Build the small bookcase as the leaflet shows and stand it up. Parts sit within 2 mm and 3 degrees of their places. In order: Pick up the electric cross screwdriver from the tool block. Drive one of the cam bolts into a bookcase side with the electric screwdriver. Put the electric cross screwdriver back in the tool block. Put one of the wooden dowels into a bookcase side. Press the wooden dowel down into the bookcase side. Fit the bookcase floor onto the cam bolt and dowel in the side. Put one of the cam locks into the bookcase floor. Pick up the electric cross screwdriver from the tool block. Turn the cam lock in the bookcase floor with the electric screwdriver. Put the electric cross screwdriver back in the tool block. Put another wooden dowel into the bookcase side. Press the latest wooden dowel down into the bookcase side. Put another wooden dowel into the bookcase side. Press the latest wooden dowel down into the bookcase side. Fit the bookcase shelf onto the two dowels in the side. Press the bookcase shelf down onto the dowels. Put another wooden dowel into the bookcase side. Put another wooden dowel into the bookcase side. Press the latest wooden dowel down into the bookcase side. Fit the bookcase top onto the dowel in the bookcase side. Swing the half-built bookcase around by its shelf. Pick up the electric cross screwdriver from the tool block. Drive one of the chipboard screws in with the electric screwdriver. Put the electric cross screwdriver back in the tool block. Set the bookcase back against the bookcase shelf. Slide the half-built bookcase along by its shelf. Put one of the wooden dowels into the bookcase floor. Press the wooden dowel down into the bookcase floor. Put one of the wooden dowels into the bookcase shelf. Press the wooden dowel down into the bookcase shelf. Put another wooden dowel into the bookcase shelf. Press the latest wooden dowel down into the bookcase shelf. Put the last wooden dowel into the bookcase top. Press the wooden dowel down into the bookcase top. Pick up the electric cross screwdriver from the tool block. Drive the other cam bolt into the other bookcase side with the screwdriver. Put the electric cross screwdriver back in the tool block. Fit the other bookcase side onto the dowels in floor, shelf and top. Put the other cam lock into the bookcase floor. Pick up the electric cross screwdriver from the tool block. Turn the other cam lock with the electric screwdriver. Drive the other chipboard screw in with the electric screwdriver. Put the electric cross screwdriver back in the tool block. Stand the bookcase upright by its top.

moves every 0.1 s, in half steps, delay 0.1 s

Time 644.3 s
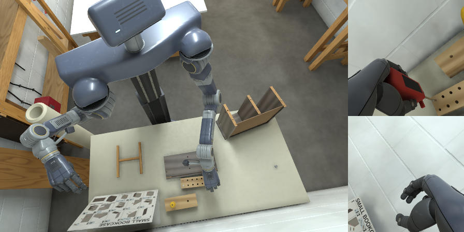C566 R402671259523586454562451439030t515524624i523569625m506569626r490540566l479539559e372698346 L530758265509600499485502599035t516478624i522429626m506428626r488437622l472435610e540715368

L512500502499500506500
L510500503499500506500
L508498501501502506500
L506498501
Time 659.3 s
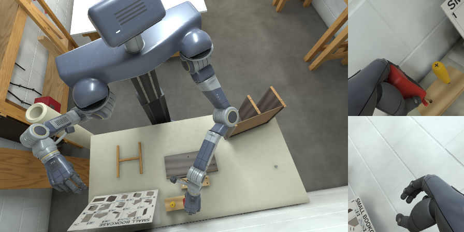C566 R402671259523586454562451439030t515524624i523569625m506569626r490540566l479539559e372698346 L502757239495600498514503599033t527478623i518428625m503432625r488437622l472435610e549695333

L500498502500500500500
hold
L501498504
L501514504
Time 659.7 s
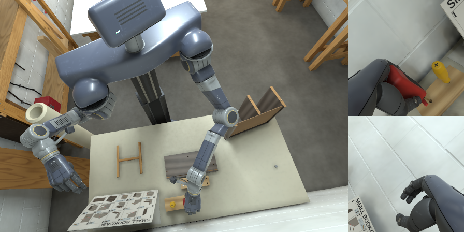C566 R402671259523586454562451439030t515524624i523569625m506569626r490540566l479539559e372698346 L502757239496600498514503599033t527478623i518428625m503432625r488437622l472435610e549695333

L501530504
L500538502
L500540502e487502494
L501538504
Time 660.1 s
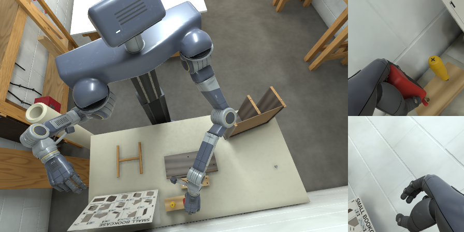C566 R402671259523586454562451439030t515524624i523569625m506569626r490540566l479539559e372698346 L502766239496600498514502599033t527478623i518428625m503432625r488437622l472435610e546696333

L501532504
L501518504
L500504502t501452476m502516493
hold
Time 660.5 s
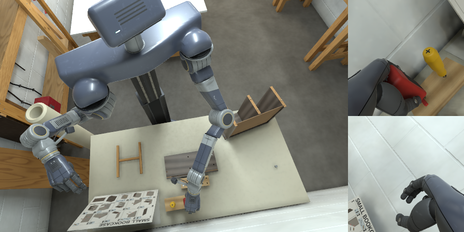C566 R402671259523586454562451439030t515524624i523569625m506569626r490540566l479539559e372698346 L502771239495600498514502599033t527478623i518428625m503432625r488437622l472435610e544697333

hold
Lt500461484i501525492m501512495
Lt500486497i500509499m500504499
Lt500501500i500499500m500499500r500499500l500499500
Lt500502500i500498500m500498500r500497500l500497500
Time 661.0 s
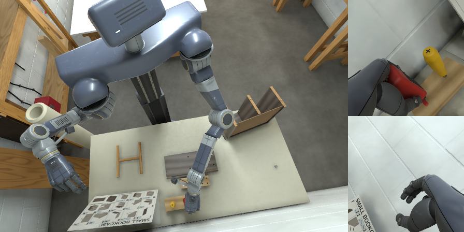C566 R402671259523586454562451439030t515524624i523569625m506569626r490540566l479539559e372698346 L502771239496600498514503599034t528479623i519427626m503432625r488437622l472435610e544697332

Lt500502500i500497500m500497500r500496500l500496500
Lt500503500i499496500m500496500r500495500l500495500
Lt494511500i501488499m500489500r500487500l500486500
Lt489515500i502483499m501486500r500481500l500483500
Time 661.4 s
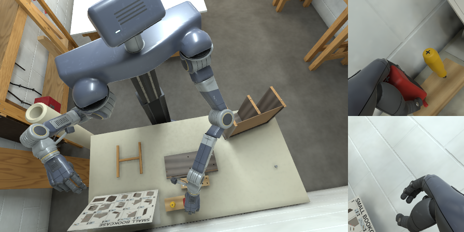C566 R402671259523586454562451439030t515524624i523569625m506569626r490540566l479539559e372698346 L502770239495600498514503599042t527483624i518423626m503428625r488432622l472430610e545697332

Lt490509501i502489500r500486500l501487500
Lt494502501i501498500r500492499
Lt497498500i501505500l500497499
hold
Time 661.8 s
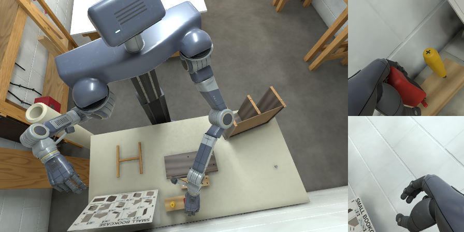C566 R402671259523586454562451439030t515524624i523569625m506569626r490540566l479539559e372698346 L502770239495600498514503599065t517493625i520411625m504415625r488415622l473414610e545697332

Lt499499500
L501498504l500499500
L501492504
L501470504
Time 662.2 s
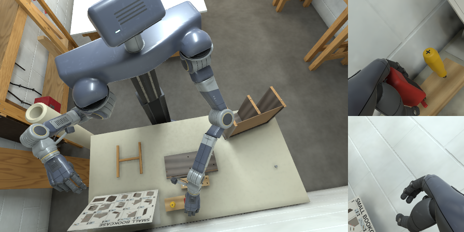C566 R402671259523586454562451439030t515524624i523569625m506569626r490540566l479539559e372698346 L502770239495600498514503599063t516492624i521414625m504415625r488414621l472412609e545697333

L500442502
L502418502
L501408504e529476494
L500416502
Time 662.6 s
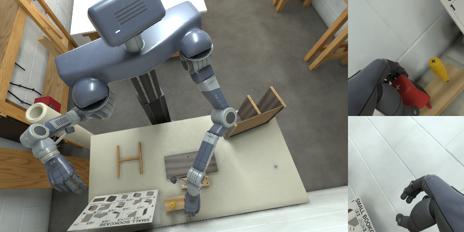C566 R402671259523586454562451439030t515524624i523569625m506569626r490540566l479539559e372698346 L502757239495600498514503599062t516492624i521414625m504415625r488414621l472412609e550694333

L500438502
L501466504
hold
L502498502
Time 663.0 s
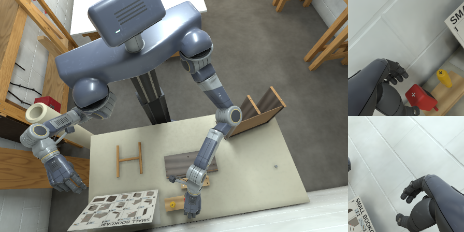C566 R402671259523586454562450439030t515524624i523569625m506569626r490540566l479539559e372698346 L502746239495600498514503599062t516492624i521414625m504415625r488414621l472412609e552692332

hold
hold
Lt499505500i500493499m500497500r500499500
Lt499520498i500478494m500485497r500491499l500497499
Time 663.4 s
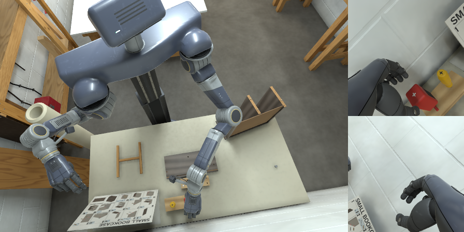C566 R402671259523586454562451439030t515524624i523569625m506569626r490540566l479539559e372698346 L502746239495600498514503599064t515493625i521413625m504414625r488414621l472412609e552691332

Lt498533491i500465487m500474493r500479496l499486494
Lt500536484i500466485m500466488r500468491l498475487
Lt500526484i500477487m500470486r500468487l498470480
Lm500480489l499479483
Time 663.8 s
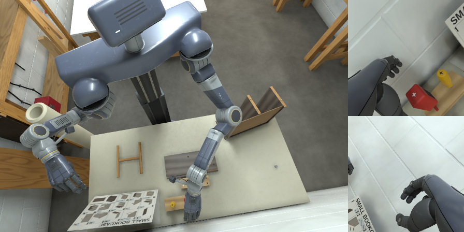C566 R402671259523586454562451439030t515524624i523569625m506569626r490540566l479539559e372698346 L502746239495600498514503599096t515531612i521374610m504379614r487382613l470388597e552691332

Lm500491494r500487492
Lt501501498r500494495l499495494
Ll499496495
Rt500496501i500505501m500502500r500500501
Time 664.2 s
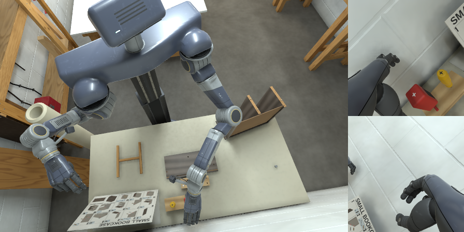C566 R402671259523586454562451439030t515524624i523569625m506569626r490540566l479539559e372698346 L502746239495600498514503599096t515536606i521370607m504370608r487370605l470377586e552691332

Rt500485502i500517503m500512502r500499514l501499504
Rt500473501i499529501m499525502r498511539l501501526 Ll500499499
Rt500469498i498528498m498528501r495544553l497524546
Rt500477497i498519496m498525498r496567539l491558539
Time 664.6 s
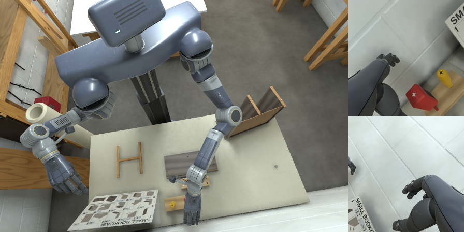C566 R402671259523586454562451439080t515499626i523597627m505592628r488550606l479540587e372698346 L502746239495600498514503599096t516536606i521370607m504370608r487370604l469375583e552691332

Rr499550516l491560517
Rr502527500l495541497
Rr502510499l500517494
L499496506
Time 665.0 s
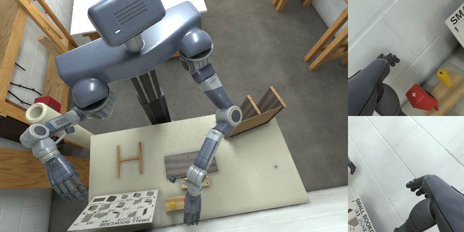C566 R402671259523586454562451439096t515488623i521605624m504606626r488604622l471602604e372698346 L502746239495600498514503599096t516536606i521370607m504370608r487370604l469375583e552691332

L491492523
L482490545
L472492562e510520529
L469498571e506522533
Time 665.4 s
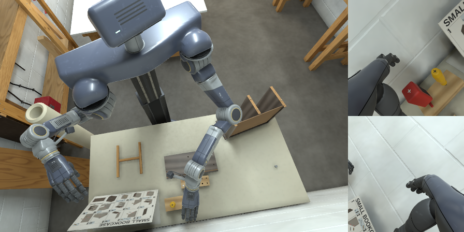C566 R402671259523586454562451439096t515488623i521605624m504606626r488607622l472604602e372698346 L498744247495600498514503599096t516536606i521370607m504370608r487370604l469375583e554695337

L470504563
L474508546
L485506524
hold
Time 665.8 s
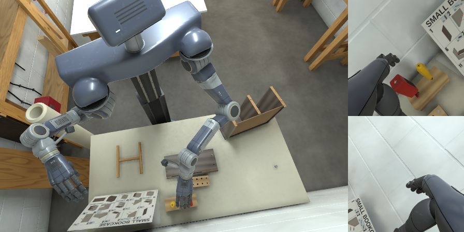C566 R402671259523586454562450439096t515488623i521605624m504606626r488607622l472604602e372698346 L493745257495600498514503599096t516536606i521370607m504370608r487370604l469375583e553699342

hold
hold
L501498504
B498502496
